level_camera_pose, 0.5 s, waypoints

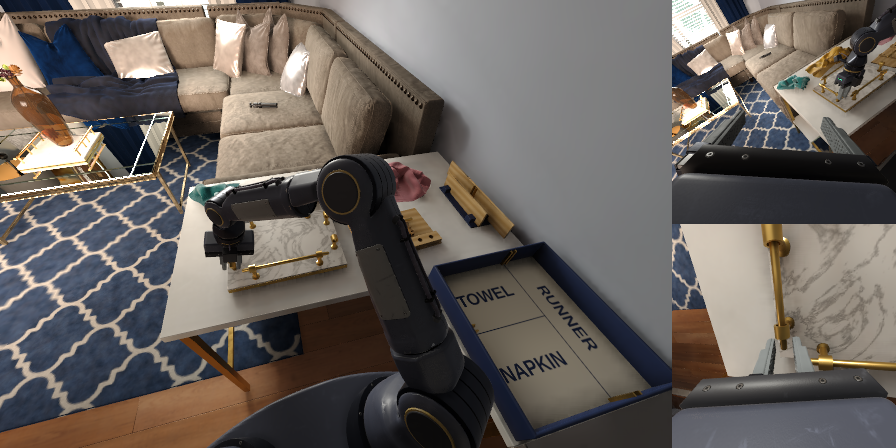R -283 602 402, -25 97 0, 94 24 24, 24. L -550 300 158, 12 42 90, 88 38 -29, 110. Base. Head -19 47. Camera 670, 0 74 68, 100 0 0
R429651350475597500594524524024 L362575289512542590588538471110 B500500500 E500500

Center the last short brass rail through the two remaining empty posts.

R433643352476597503595524518024
